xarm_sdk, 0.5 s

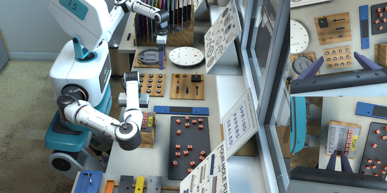R 288 -104 865, 0 0 -100, 100 0 0, 17. L 380 319 946, 0 0 -100, 0 -100 0, 128. Base. Camera 518 -1254 1958, -12 77 -62, 99 12 -5
right.set_servo_cartesian([287.8, -104.0, 865.3, 179.9, 0.1, 90.2])
right.set_gripper_position(114)
left.set_servo_cartesian([380.0, 319.5, 946.5, 180.0, 0.0, 0.0])
left.set_gripper_position(850)
base.move(0.0, 0.0, 0.0)

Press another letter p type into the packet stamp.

right.set_servo_cartesian([288.0, -103.9, 860.4, 179.8, 0.1, 90.2])
right.set_gripper_position(0)
left.set_servo_cartesian([380.0, 319.5, 946.4, 180.0, 0.0, 0.0])
base.move(0.1, 0.0, 0.0)
